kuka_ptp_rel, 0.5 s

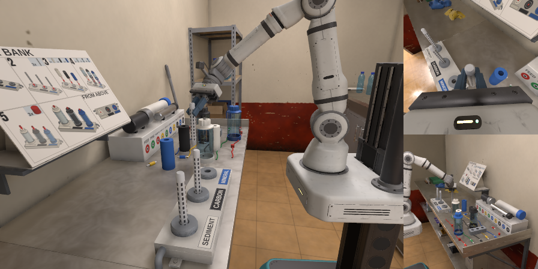R joints 17 6 122 -115 -53 -111, 542 24 242, 47 61 -64, 79 -61 0, 18. Torso joints 495. Base. Camera 431 832 413, 9 -95 -30, -100 -9 -3

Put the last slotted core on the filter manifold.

PTP_REL {A1 -8.36, A2 -0.32, A3 7.87, A4 4.42, A5 1.89, A6 -9.16}
GRIP(0.3)
